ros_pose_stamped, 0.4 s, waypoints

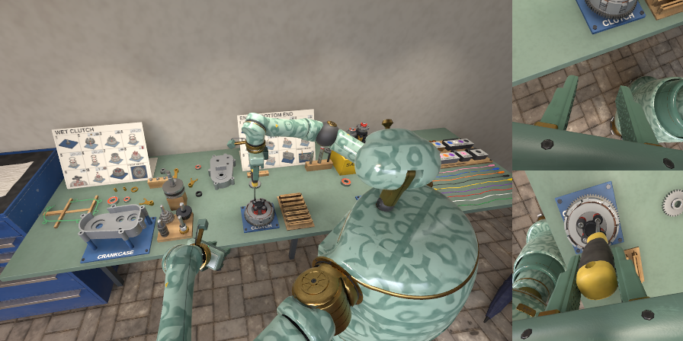R 511 10 261, 2 0 -100, 79 -61 2, 32. L 403 274 175, 23 -63 -74, -94 -34 0, 42. Base. Camera 34 467 865, 54 -52 -67, -70 -71 -1
right_pose: {position: {x: 0.5112, y: 0.0101, z: 0.2607}, orientation: {x: 0.897, y: 0.441, z: 0.010, w: 0.005}}
right_gripper: {position: 0.0321}
left_pose: {position: {x: 0.4030, y: 0.2740, z: 0.1746}, orientation: {x: 0.764, y: -0.535, z: 0.294, w: 0.209}}
left_gripper: {position: 0.0423}
base: {forward: 0.0000, left: 0.0000, turn_left: 0.000}

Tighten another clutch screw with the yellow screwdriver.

right_pose: {position: {x: 0.5110, y: 0.0102, z: 0.2686}, orientation: {x: 0.916, y: 0.401, z: 0.007, w: 0.005}}
right_gripper: {position: 0.0224}
left_pose: {position: {x: 0.4035, y: 0.2741, z: 0.1745}, orientation: {x: 0.766, y: -0.534, z: 0.296, w: 0.202}}
base: {forward: -0.0001, left: -0.0001, turn_left: 0.000}
